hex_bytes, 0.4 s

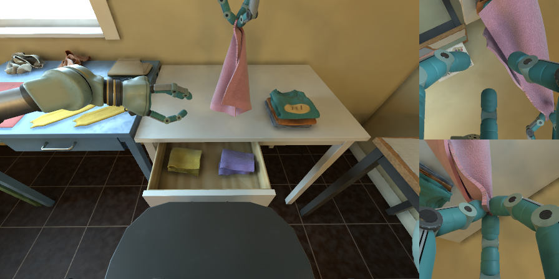R 69 110 478, -3 91 40, -36 -39 85, 4, tips 0 -11 145, 12 1 144, -5 5 143. L -73 280 382, 87 38 32, -36 3 93, 42, tips 0 29 147, 25 -15 147, -25 -15 147. Base. Head 0 49. Camera 1295, 0 75 66, 100 0 0

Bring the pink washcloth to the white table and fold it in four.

800800800800800800FFF8008008008008008008008008006A874598E766892687B38800800800800800800800800800800800800800800
